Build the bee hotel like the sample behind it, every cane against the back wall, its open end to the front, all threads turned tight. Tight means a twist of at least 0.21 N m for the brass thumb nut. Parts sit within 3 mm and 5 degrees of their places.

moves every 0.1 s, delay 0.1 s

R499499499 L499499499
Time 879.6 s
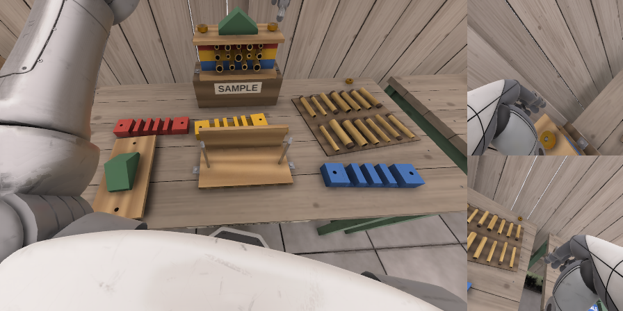C556 R648530294500600500519500598104t509490633i525612635m507613635r489613631e652543209 L532530389500600500481500402104t509510633i525388635m506387635r489387631e443511348

L499494499
L499487499
L498482499
L498481499
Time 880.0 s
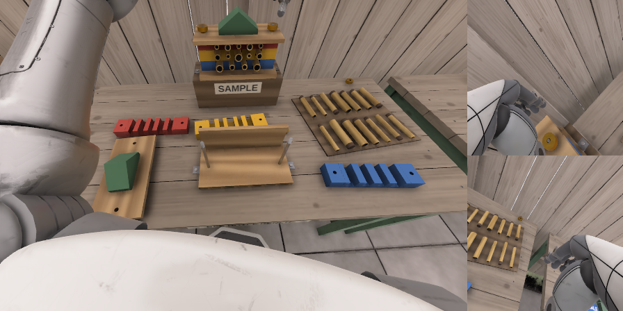C556 R648530294500600500519500598104t509490633i525612635m507613635r489613631e652543209 L532527389500600500481500402104t509510633i525388635m506387635r489387631e444509348

L498486499
L499493499
hold
hold
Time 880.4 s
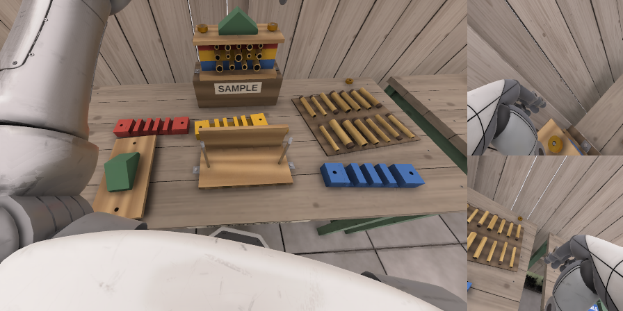C556 R648530294500600500519500598104t509490633i525612635m507613635r489613631e652543209 L532523389500600500481500402104t509510633i525388635m506387635r489387631e445507347

hold
hold
L498499499
L497498498
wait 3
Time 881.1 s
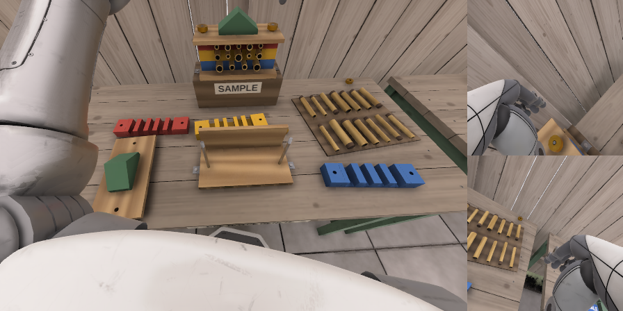C556 R648530294500600500519500598104t509490633i525612635m507613635r489613631e652543209 L531522389500600500481500402104t509510633i525388635m506387635r489387631e445506346

hold
R498497499 L499497499
R498493499e500494500 L498494499e501495500
R499489499e500490500 L498490499e501490500
R499486499e500486500 L498486499e501487500
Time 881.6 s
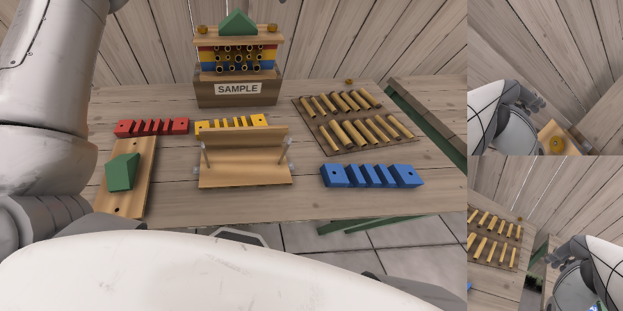C556 R648530294500600500519500598104t509490633i525612635m507613635r489613631e651543209 L531522389500600500481500402104t509510633i525388635m506387635r489387631e445507346

R498483499e500484500 L499483499e502485501
R498480499e500480500 L499480499e502481501
R499477499e500477500 L499477499e502478500
R499474499e500475501 L498475499e502478499
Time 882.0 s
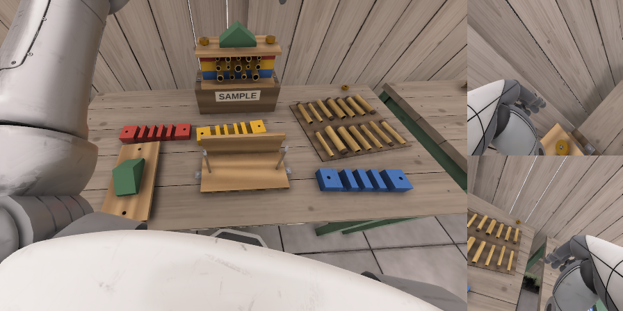C556 R648531294500600500519500598104t509490633i525612635m507613635r489613631e652544209 L531523389500600500481500402104t509510633i525388635m506387635r489387631e445507346

R499471499e500474502 L498472499e503477499
R498473499e500475501 L498474499e503478500
R498475499e500476500 L499475499e503478500
R498477499e500477500 L499477499e502479500
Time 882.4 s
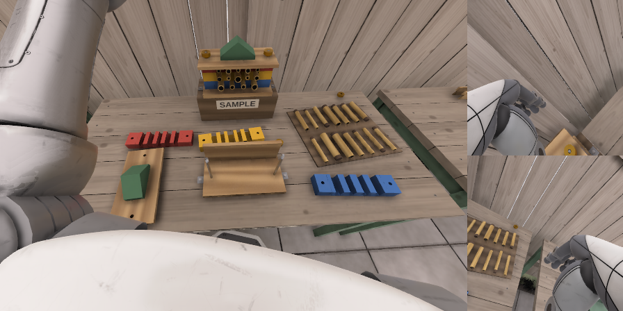C556 R648529294500600500519500598104t509490633i525612635m507613635r489613631e652542209 L531521389500600500481500402104t509510633i525388635m506387635r489387631e445507346

R499478499e500478500 L499477498e502479500
R499479499e500479500 L499479498e501480501
R499477499e500477500 L499477499e502478500
R498477499e500477500 L498478499e502479500
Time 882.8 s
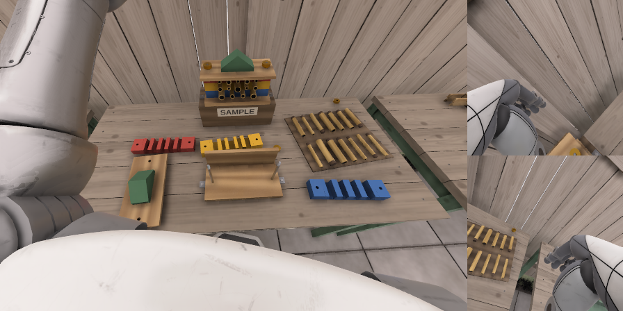C556 R648529294500600500519500598104t509490633i525612635m507613635r489613631e652543209 L531521389500600500481500402104t509510633i525388635m506387635r489387631e445507346

R498478499e500479500 L498478499e502480500
R498479499e500480500 L498479499e502481501
R499477499e500478500 L499477499e502479500
R499477499e500478500 L499478499e502479500
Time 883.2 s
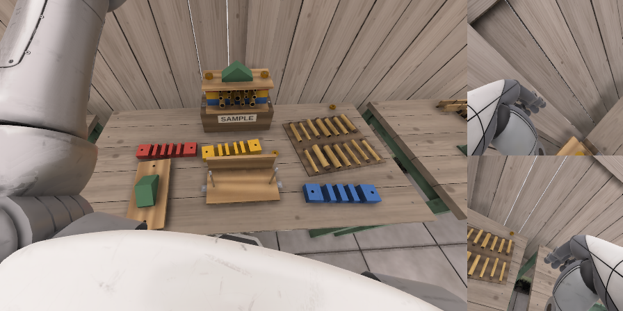C556 R648529294500600500519500598104t509490633i525612635m507613635r489613631e651542209 L531521389500600500481500402104t509510633i525388635m506387635r489387631e445507346

R498478498e500478500 L498478499e502480500
R498478498e500479500 L498479499e502481501
R498477499e500478500 L498477499e502479500
R499477499e500477501 L499477499e502478500
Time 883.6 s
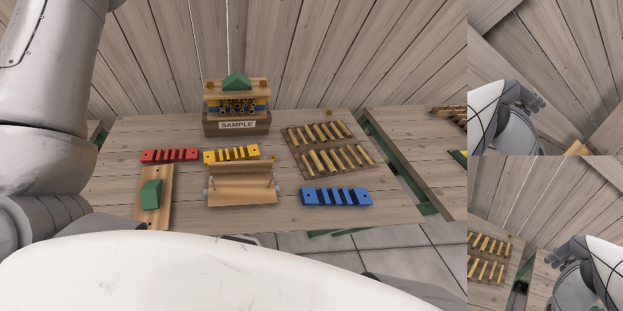C556 R648529294500600500519500598104t509490633i525612635m507613635r489613631e651542209 L531521389500600500481500402104t509510633i525388635m506387635r489387631e445507346

R499478499e500478500 L498478498e502479500
R499478499e500479500 L498479498e502481501
R498477499e500477500 L498477499e502480500
R498477499e500477500 L499477499e503479500
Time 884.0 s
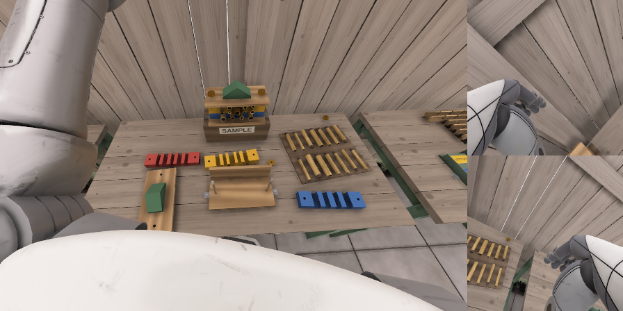C556 R648529294500600500519500598104t509490633i525612635m507613635r489613631e651542209 L531521389500600500481500402104t509510633i525388635m506387635r489387631e445507346

R498478499e500479500 L499479499e502480500
R498478499e500478501 L498478499e502480500
R498478499e500479500 L498479499e502480500
R498479499e500480500 L498479499e502481501
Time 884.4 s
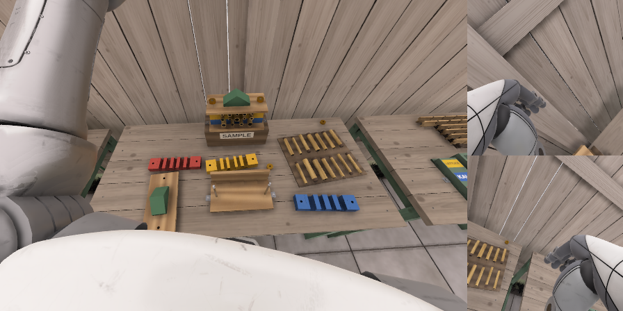C556 R648528294500600500519500598104t509490633i525612635m507613635r489613631e651542209 L531520389500600500481500402104t509510633i525388635m506387635r489387631e445506346

R499477498e500478500 L498478498e502479501
R499476498e500476500 L499476498e503478500
R498476499e500476500 L499476499e503478500
R498477499e500477500 L498477499e502479500
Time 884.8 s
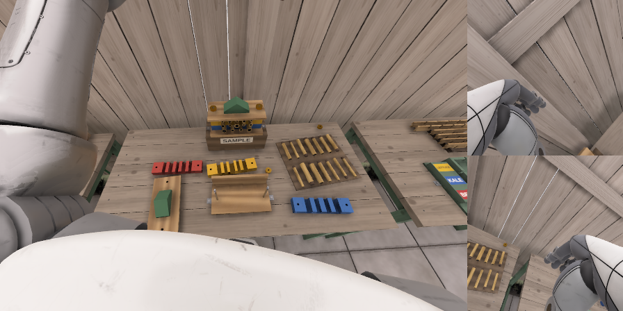C556 R648529294500600500519500598104t509490633i525612635m507613635r489613631e651542209 L531521389500600500481500402104t509510633i525388635m506387635r489387631e445506346

R498477499e500478500 L498478499e502479500
R498479499e500479500 L498479499e502480500
R498479499e500479500 L498479499e503480501
R499477499e500477500 L498477498e502479501
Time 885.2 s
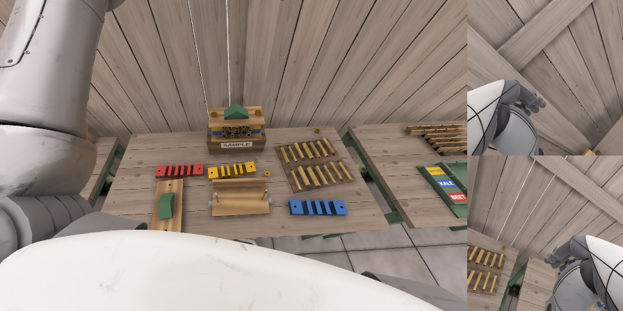C556 R648529294500600500519500598104t509490633i525612635m507613635r489613631e651542209 L531521389500600500481500402104t509510633i525388635m506387635r489387631e445506346

R498477498e500477500 L498478498e502479501
R498480498e500479499 L498480499e502480501
R498483499e500483499 L498484499e501483501
R498487499e500486500 L498487499e502487501
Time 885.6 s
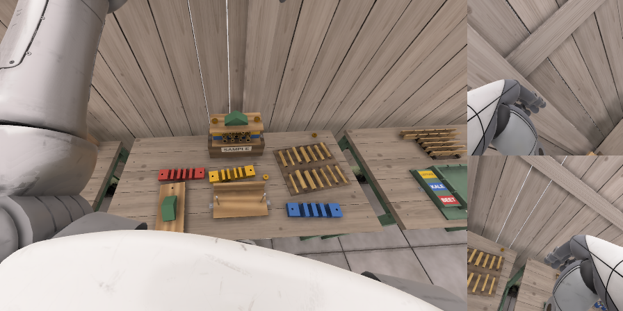C556 R648530294500600500519500598104t509490633i525612635m507613635r489613631e651543209 L531522389500600500481500402104t509510633i525388635m506387635r489387631e445507346

R498491499e500491500 L498491499e502491500
R499494499 Le503496500
L499497499
hold
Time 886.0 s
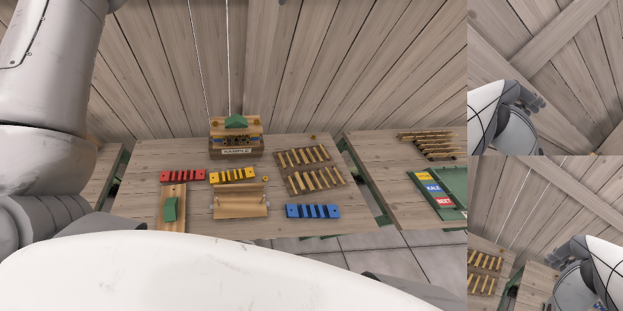C556 R648530294500600500519500598104t509490633i525612635m507613635r489613631e651543208 L531523389500600500481500402104t509510633i525388635m506387635r489387631e444506346

hold
hold
B499498503
B496491511
L498499498 B492480523
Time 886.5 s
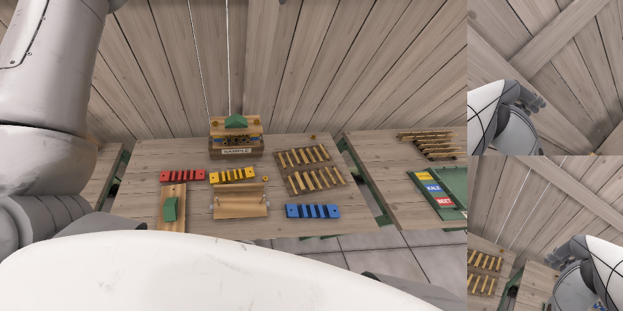C556 R648530294500600500519500598104t509490633i525612635m507613635r489613631e651543208 L531522389500600500481500402104t509510633i525388635m506387635r489387631e445506346

B488469536
B485460547
B482453556
B480447563
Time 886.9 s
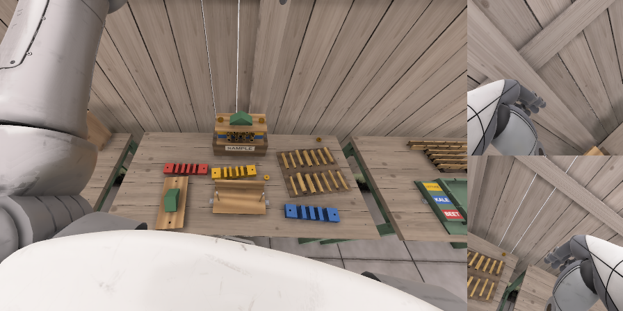C556 R648530294500600500519500598104t509490633i525612635m507613635r489613631e653543208 L532522388500600500481500402104t509510633i525388635m506387635r489387631e446506345

B480443567
B480442569
B480442568
B480445565
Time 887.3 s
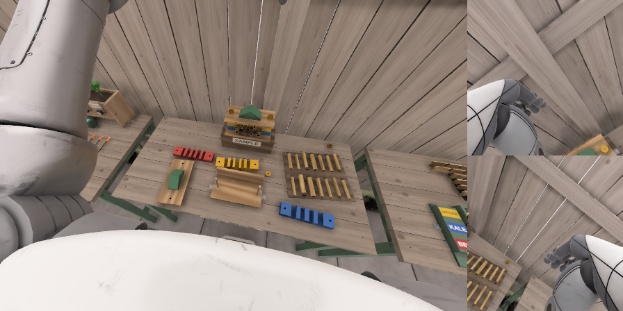C556 R648530294500600500519500598104t509490633i525612635m507613635r489613631e652543209 L532522389500600500481500402104t509510633i525388635m506387635r489387631e445506347

B481450559
B484458551
B487466541
B490475530
